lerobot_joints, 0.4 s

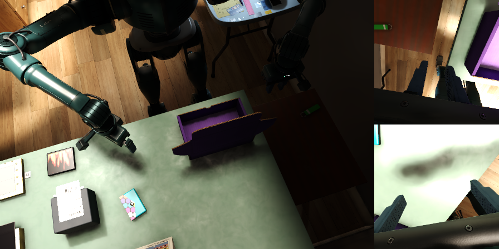R joints 119 48 -121 97 -72 80 -90, 480 -264 409, 0 0 -100, -74 -67 0, 110. L joints 98 54 -84 97 -84 102 -136, 472 278 447, 0 -1 -100, -1 -100 1, 31. Torso joints 439. Base. Camera 854 -88 1259, -39 6 -92, 28 96 -6
{"right_j1.pos": 119.4, "right_j2.pos": 48.3, "right_j3.pos": -120.7, "right_j4.pos": 96.9, "right_j5.pos": -71.9, "right_j6.pos": 80.1, "right_j7.pos": -90.2, "right_grip.pos": 100, "left_j1.pos": 97.7, "left_j2.pos": 53.9, "left_j3.pos": -83.7, "left_j4.pos": 97.0, "left_j5.pos": -83.8, "left_j6.pos": 101.6, "left_j7.pos": -136.4, "left_grip.pos": 28, "t1.pos": 439.5, "forward.pos": 0.0, "left.pos": 0.0, "turn_left.pos": 0.0}

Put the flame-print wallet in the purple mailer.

{"right_j1.pos": 120.8, "right_j2.pos": 60.5, "right_j3.pos": -122.7, "right_j4.pos": 94.8, "right_j5.pos": -76.2, "right_j6.pos": 84.0, "right_j7.pos": -84.3, "right_grip.pos": 100, "left_j1.pos": 98.7, "left_j2.pos": 53.8, "left_j3.pos": -85.4, "left_j4.pos": 97.0, "left_j5.pos": -83.4, "left_j6.pos": 100.8, "left_j7.pos": -136.3, "left_grip.pos": 28, "t1.pos": 440.2, "forward.pos": 0.0, "left.pos": 0.0, "turn_left.pos": 0.0}
